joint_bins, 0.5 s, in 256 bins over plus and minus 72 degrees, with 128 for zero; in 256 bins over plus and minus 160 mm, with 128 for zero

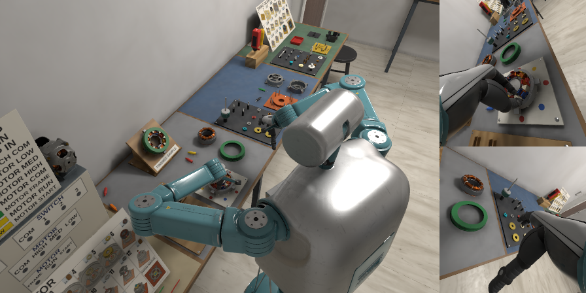R joints 101 47 -99 129 51 -93 106, 466 -199 123, 0 0 -100, 92 -39 0, 96, tips 15 -32 111, 21 125 112, 4 125 112. L joints 90 43 -102 125 46 -56 55, 431 85 50, -2 4 -100, -76 65 4, 2, tips 15 -34 124, 16 -57 126, 7 -45 63. Torso joints 280. Base. Camera -190 556 1062, 56 -42 -71, -61 -80 0

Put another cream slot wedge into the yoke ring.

128 128 128 128 128 128 128 255 128 128 128 128 128 128 128 128 128 128 128 128 127 129 128 128 34 128 135 128 127 119 129 128 128 129 128 128 128 128
